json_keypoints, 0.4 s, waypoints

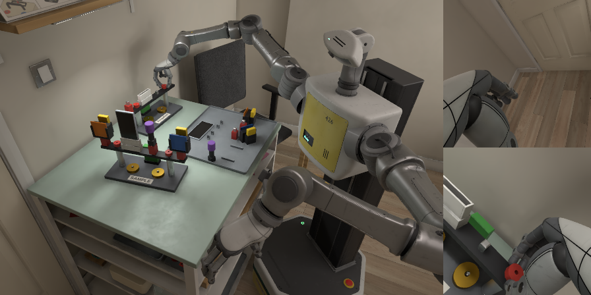R 499 -768 137, -1 -1 -100, 79 -61 0, 21, tips 16 32 133, 25 68 135, 7 69 135, -10 44 70. L 604 338 233, 0 0 -100, -100 0 0, 104, tips 9 10 133, 25 -112 135, 6 -113 135, -11 -113 131. Base. Camera 785 713 872, -30 -73 -61, -93 38 0
{"right": {"points": [500.2, -767.0, 257.4, 483.2, -755.2, 137.4, 515.4, -780.0, 137.3], "thumb": [15.5, 31.7, 133.3], "index": [25.0, 68.2, 134.6], "middle": [6.8, 68.9, 134.7], "ring": [-10.4, 43.5, 70.1]}, "left": {"points": [603.8, 337.3, 353.4, 541.7, 337.6, 233.5, 665.4, 337.6, 233.2], "thumb": [8.8, 9.9, 133.1], "index": [24.9, -112.4, 134.9], "middle": [6.5, -112.6, 135.3], "ring": [-11.3, -113.2, 131.3]}, "base": [0.0, 0.0, 0.000]}

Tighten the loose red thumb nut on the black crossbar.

{"right": {"points": [500.2, -766.9, 257.6, 492.2, -757.6, 137.7, 508.0, -774.7, 137.5], "thumb": [21.0, 73.8, 112.9], "index": [22.1, 48.0, 126.9], "middle": [5.5, 47.6, 124.7], "ring": [-10.4, 43.3, 64.8]}, "left": {"points": [603.9, 337.8, 353.2, 541.8, 338.0, 233.3, 665.5, 338.1, 233.1]}}
